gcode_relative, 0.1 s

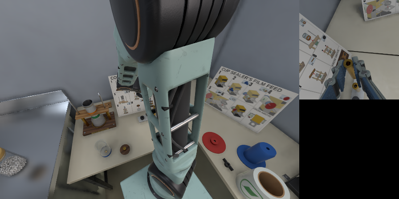R 399 -190 221, 17 -71 -68, -97 -24 1, 19. Base. Camera -10 96 669, 61 -34 -71, -48 -88 0

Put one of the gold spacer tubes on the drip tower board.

G91 G1 X5.5 Y19.9 Z11.4 A0.1 B0.0 C3.1 S9.2
